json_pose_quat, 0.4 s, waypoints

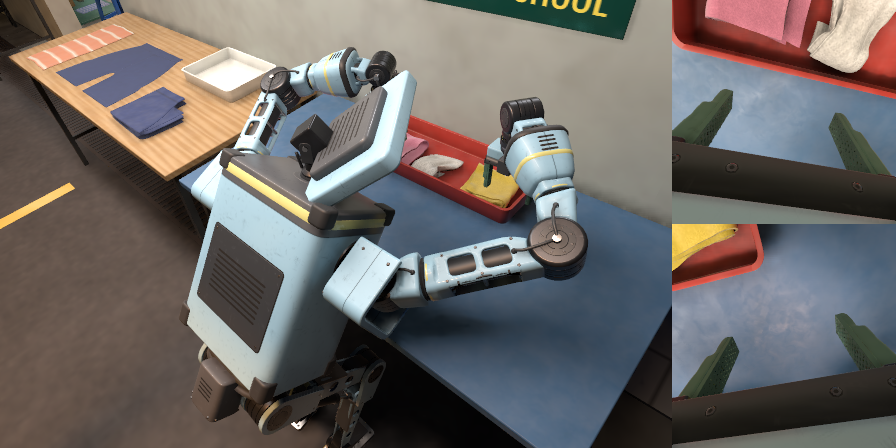R 507 -294 185, 1 -1 -100, 1 -100 1, 100. L 542 113 178, 11 0 -99, 0 -100 0, 100. Base. Camera -331 -651 945, 45 56 -70, 70 -71 -11
{"right": {"position": [0.507, -0.294, 0.185], "rotation": [0.006, 1.000, 0.004, 0.004], "gripper": 0.100}, "left": {"position": [0.542, 0.113, 0.178], "rotation": [0.000, 0.999, 0.001, 0.053], "gripper": 0.100}, "base": [0.000, 0.000, 0.000]}

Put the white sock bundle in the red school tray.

{"left": {"position": [0.510, 0.150, 0.193], "rotation": [-0.001, 0.999, 0.001, 0.049]}}
